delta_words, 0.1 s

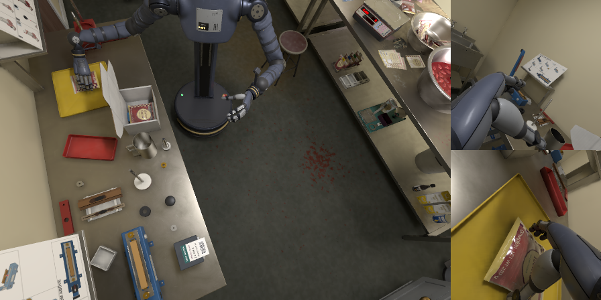R -670 1195 822, -26 96 -14, 39 -3 -92, 96, tips 14 -18 118, 21 117 117, 4 115 119, -13 115 117, -28 110 98. L 108 892 524, -96 17 -24, -18 29 94, 96, tips 15 12 123, 21 -106 124, 4 -106 125, -13 -107 122, -28 -104 102. Base. Camera 2062, 11 94 33, 99 -11 0

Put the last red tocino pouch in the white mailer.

R down 1 near 1 tipaway 3 tipright 7t500504502i500495502m500499501r500498501l500500499 L right 0 B500500500
